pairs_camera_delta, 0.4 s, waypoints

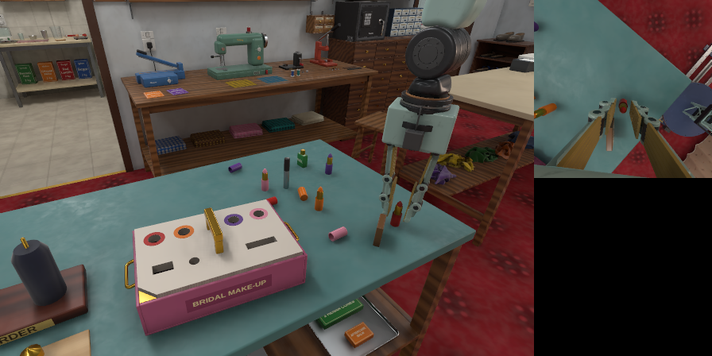R 305 68 729, 0 87 50, 85 26 -46, 34. Camera 478, 0 -86 -50

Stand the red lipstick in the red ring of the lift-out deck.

position x=+0 y=+6 z=+4 rotation rx=+0.3 ry=-0.1 rz=+0.2
